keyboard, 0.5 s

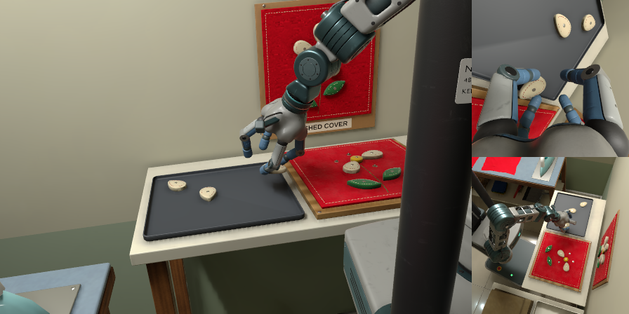R 40 337 821, -40 83 38, 5 -39 92, 58, tips 0 -39 157, 38 0 157, 0 38 157, -39 0 157. Camera 409, -3 38 93, 100 8 0

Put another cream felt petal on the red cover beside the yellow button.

> d104 f3 w58 q8 x1
